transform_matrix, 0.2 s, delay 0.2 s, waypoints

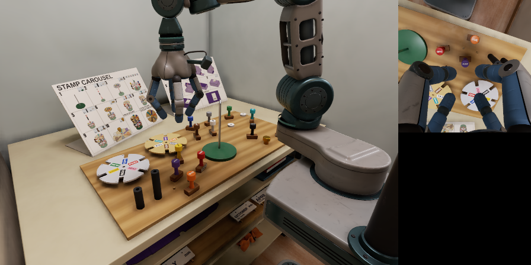R 413 251 242, 0 -1 -100, 41 91 -1, 48, tips 0 -31 157, 36 0 158, 0 36 158, -36 0 158. Base. Camera -85 543 452, 73 -53 -43, -60 -80 -2
matrix: -0.912 0.411 0.000 0.413 0.411 0.912 -0.008 0.251 -0.003 -0.007 -1.000 0.242; gripper: 0.048; thumb: 0.000 -0.031 0.157; index: 0.036 0.000 0.158; middle: 0.000 0.036 0.158; ring: -0.036 0.000 0.158
base: 0.000 0.000 0.000

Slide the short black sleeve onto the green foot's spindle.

matrix: -0.881 0.472 0.004 0.400 0.472 0.881 0.001 0.312 -0.003 0.002 -1.000 0.199; gripper: 0.037; thumb: 0.000 -0.027 0.157; index: 0.028 0.000 0.156; middle: 0.000 0.027 0.157; ring: -0.028 0.000 0.156
